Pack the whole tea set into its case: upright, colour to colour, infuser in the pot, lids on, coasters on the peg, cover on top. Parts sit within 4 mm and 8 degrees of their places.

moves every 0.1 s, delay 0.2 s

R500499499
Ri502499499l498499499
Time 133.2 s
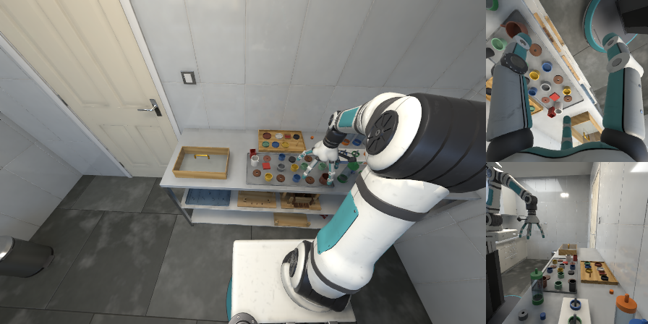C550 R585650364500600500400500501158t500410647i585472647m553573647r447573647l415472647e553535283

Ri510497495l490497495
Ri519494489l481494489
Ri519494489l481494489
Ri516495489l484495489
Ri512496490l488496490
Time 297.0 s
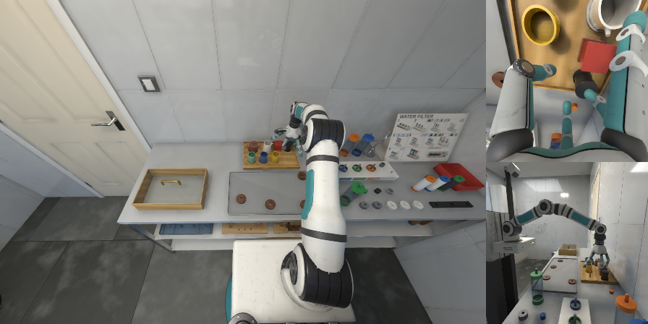C550 R571680430500600501570499571066t500459646i607465634m524533647r476533646l392465633e556580337

R483499452499498500500i504499497l496499497
R482500450499498500500
R481500450499498500500
R481501450499498500500i503499497l497499497
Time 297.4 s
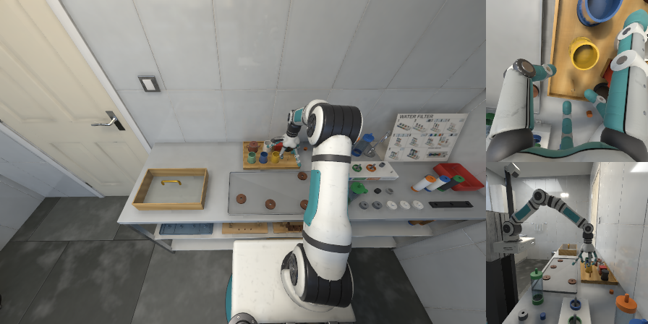C550 R563679411500600501568499573066t500459646i609465633m524533647r476533646l391465633e552563327

R482502450499498500500
R482504449500498501500i502499498
R482505450500498501500
R481505450499498500500
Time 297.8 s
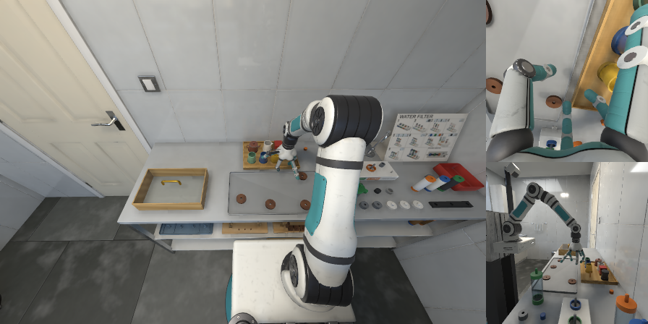C550 R554680389500600500566499575066t500459646i612464630m524533647r476533646l388464630e548551315

R481506451499498500500
R482508451499498500500
R483511451500498500500
R483513452500498501500
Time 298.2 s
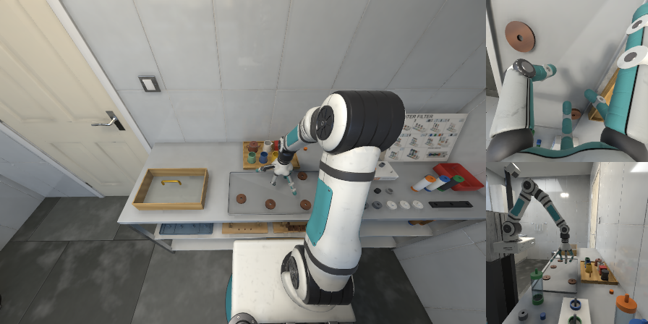C550 R545683368500600500563500577066t500459646i613463629m524533647r476533646l388464629e545543304

R484516456499498501500
R486519462499498500500
R491518473
R495514485
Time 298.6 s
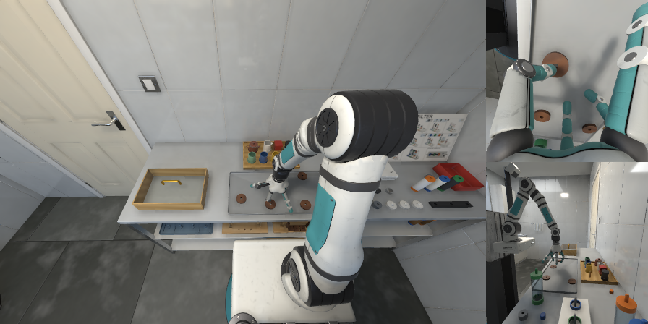C550 R538690349500600500561500579066t500459646i613463629m524533647r476533646l387464629e541539298

R498509494
R500505497
R501502499
hold
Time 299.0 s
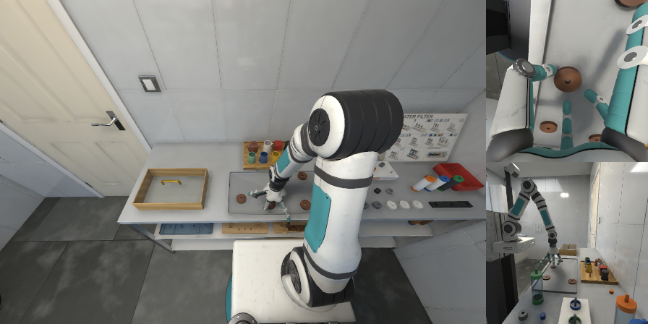C550 R535696343500600500560500580066t500459646i613463629m524533647r476533646l387464629e539541300

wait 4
R502500500
hold
hold
hold
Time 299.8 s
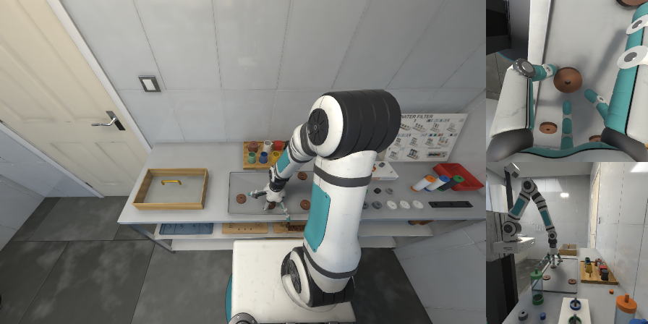C550 R535696343500600500560500580066t500459646i613463629m524533647r476533646l387464629e539541301

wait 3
R500504499
R499509499
R499510500
R500508500
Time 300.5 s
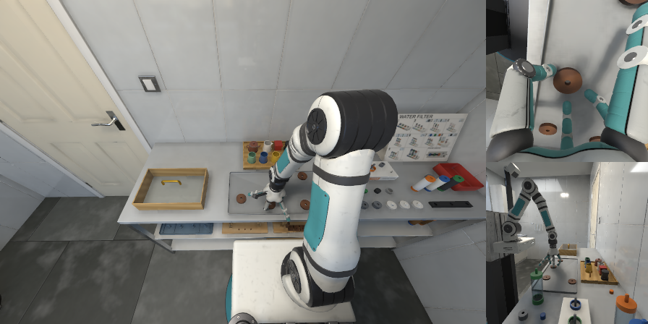C550 R535698343500600500560500580066t500459646i613463629m524533647r476533646l387464629e539542302

R501505499
R501503499
hold
R501500499
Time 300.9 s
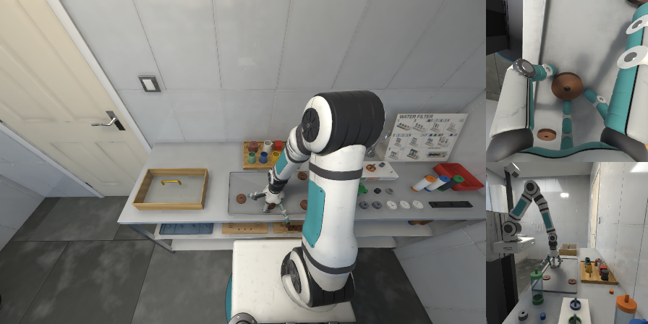C550 R535701343500600500560500580066t500459646i613463629m524533647r476533646l387464629e539544305

Rt500501500m499499500r500499500
Rt500505500m497496500r502496500
Rt500508500m495494500r504494500
Rt500504500m496495500
Rt500503499i499500501m498498499r502498499l501500501
Rt500507498i496501504m497495499r504495499l505501504
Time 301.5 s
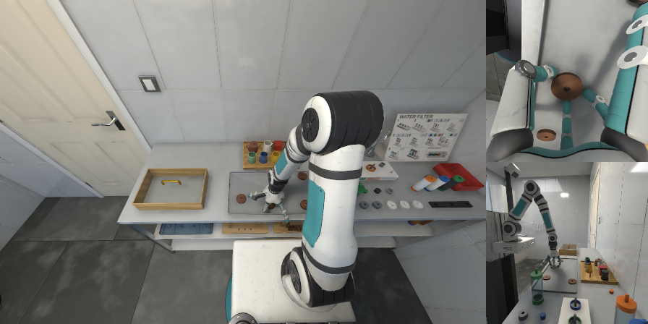C550 R535701344500600500560500580059t500463646i613463629m522530646r477531646l387464629e539544306

Rt500509497i494502505m496494498r505494498l506502505
Ri493502506r504494498l506502505
Ri494502505m495494498r504494498l506502505
Ri494502505l506502505
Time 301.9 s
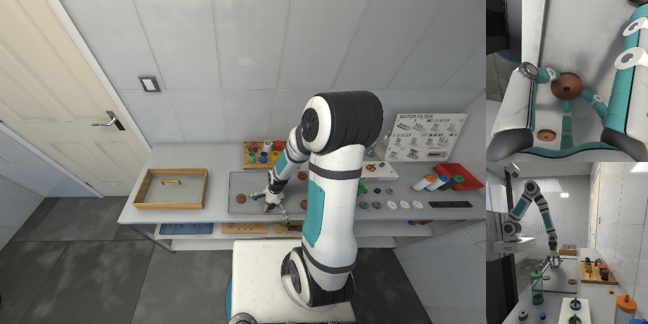C550 R535701343500600500560500580051t500467646i610464632m520527646r480528646l391464632e539544306

R501498500500499500500t500507498i494502505l506502504
R503490504500498500500i494502504l506502504
R506480510500497501500l506502504
R511475521500494501500i498501501m496495498l507502504
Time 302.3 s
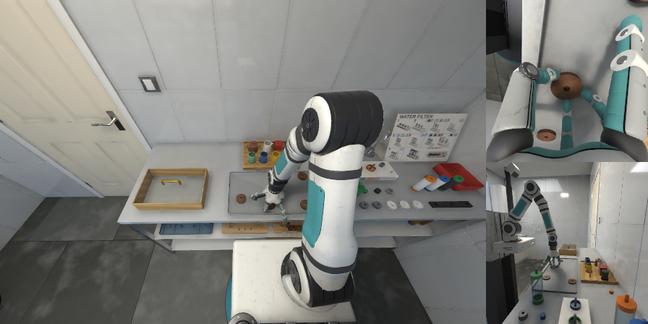C550 R535701344500600500560500580050t500467646i603466638m519527646r480527646l398467638e539544306

R517475532500490500500i496501502l507502504
R521479541500487500500i495502503
R523483545500486500500i495502503l505502502
R524487546500486500500i495502503
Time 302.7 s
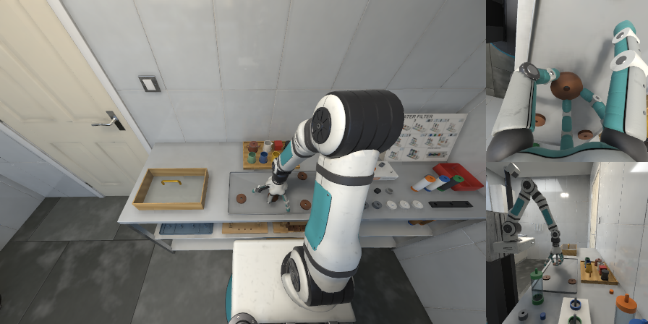C550 R539692353500600500552500585050t500467646i598468641m519527646r480527646l405469642e542541302

R524489547501486499500
R524491547501485499500
R523493546501485500500
R523496547500486500500
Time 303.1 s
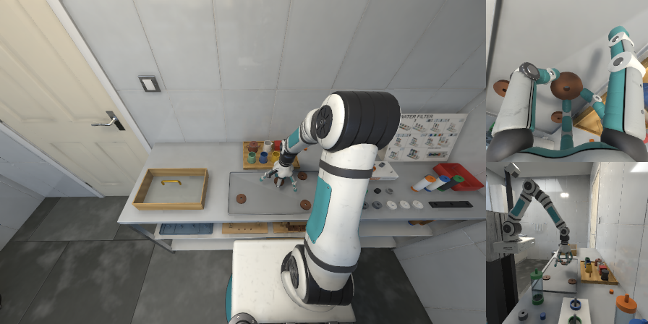C550 R549686373500600500533500594050t500467646i593470644m519527646r480527646l410471644e546545307

R524497547500486500500
R524498547501485500500
R524499547501485500500
R523499545501486500500
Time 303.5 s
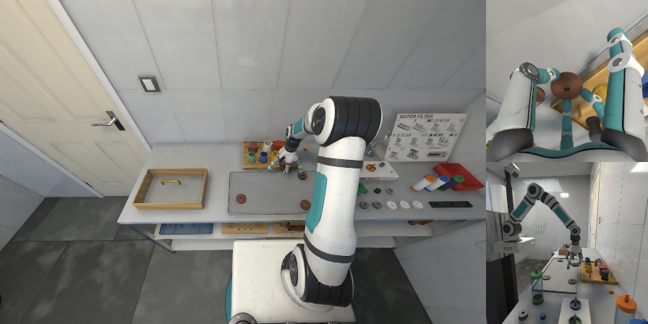C550 R560684393500600499511501599050t500467646i592470644m519527646r480527646l410471644e551554318

R521499541501488500500
R515499531501491500500
R510499519501494499500
R506499510501496499500
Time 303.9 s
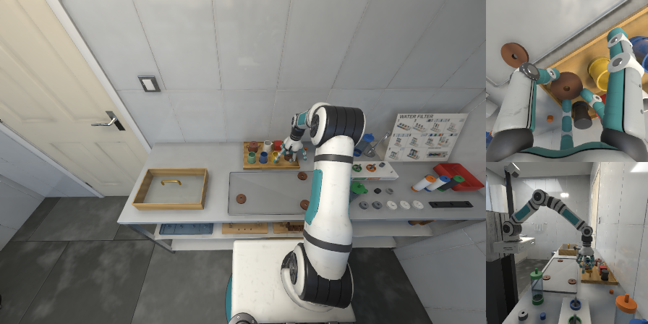C550 R570684413499600499490501600050t500467646i592470644m519527646r480527646l410471644e555566328

R503499505
hold
hold
hold
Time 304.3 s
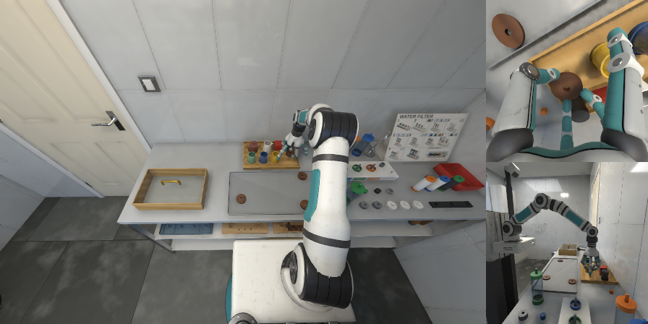C550 R573684419500600500483500599050t500467646i592470644m519527646r480527646l410471644e557571332

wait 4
R500504499
R500509499
R500511499
R500510499
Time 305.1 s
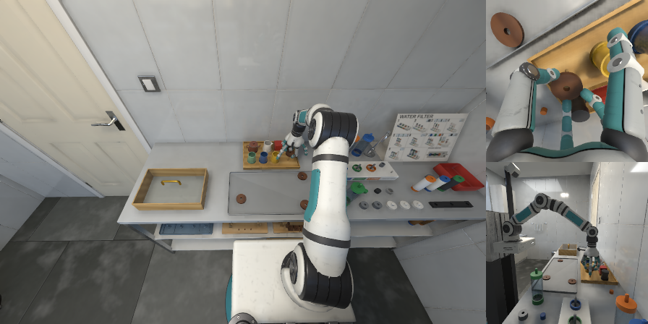C550 R573685419500600500484500599050t500467646i592470644m519527646r480527646l410471644e557571332

R500511499
R501513499
R501514499
R500515498
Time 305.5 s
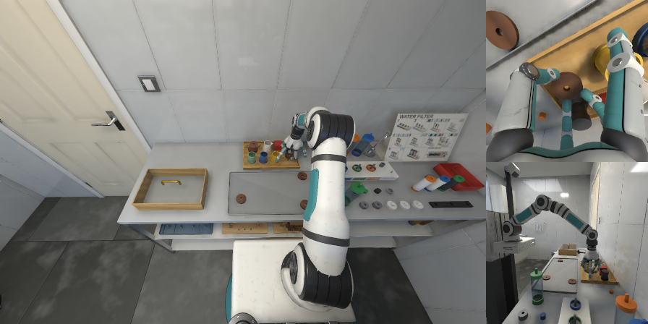C550 R573690419500600500484500599050t500467646i592470644m519527646r480527646l410471644e557574333

R500514499
R500513499
R501509499
R501504499
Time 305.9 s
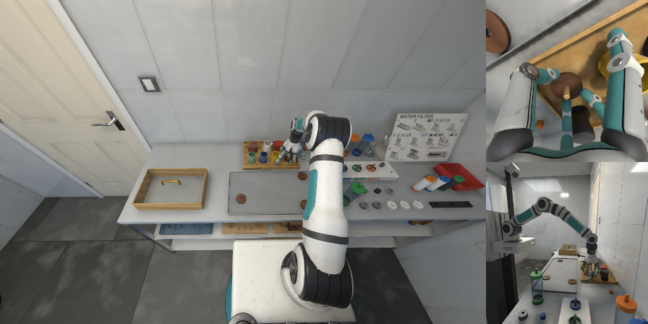C550 R573696419500600500484500599050t500467646i592470644m519527646r480527646l410471644e557577335

hold
hold
Rt500506498m498496498r504497498l501500501
R500499499t500502499m499498499r501499499l500500501
Rt500499500m500501500r499500500l500500499
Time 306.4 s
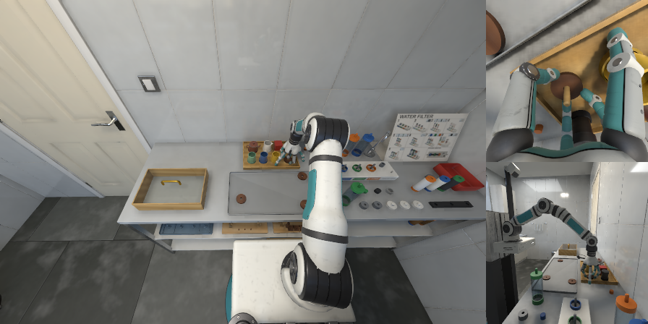C550 R573699419500600500484500599050t500467646i592470644m519527646r480527646l410471644e558579336

Rr499500500l500500499
Rt500499500m500501500r499501500
Rt500499500m501501500l499500500
Rt500496500i501500499m502503500r498503500l498499500
